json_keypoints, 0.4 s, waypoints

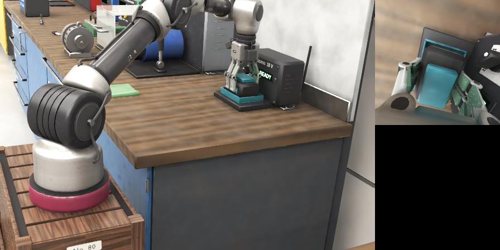R 929 280 62, 0 0 -100, 100 -1 0, 74. Camera 57 -1091 521, 41 84 -36, 90 -42 5
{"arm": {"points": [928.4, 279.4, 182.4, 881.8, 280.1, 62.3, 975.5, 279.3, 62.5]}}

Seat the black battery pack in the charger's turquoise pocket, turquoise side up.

{"arm": {"points": [928.9, 278.4, 182.1, 874.7, 280.2, 62.1, 983.4, 279.4, 62.2]}}
